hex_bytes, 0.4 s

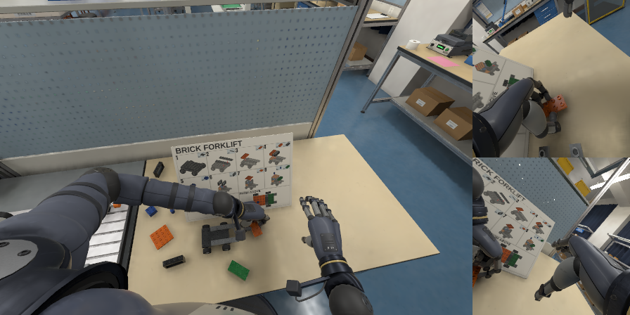R 203 543 219, 0 77 64, 0 -64 77, 96, tips 15 -12 123, 21 106 124, 4 106 125, -13 107 122, -28 104 102. L 69 701 254, 6 99 -15, -92 0 -38, 16, tips 17 -25 107, 17 -67 108, 7 -44 63, -10 -41 57, -22 -42 51. Base. Head 15 50. Camera 1509, 0 76 65, 100 0 0

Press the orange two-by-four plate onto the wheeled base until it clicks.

8008008008008008000008008008008008008008008008008008008008008008008239076327EF7FD87AFE78008008008008008008007F67F4800800800800800800800800800800800
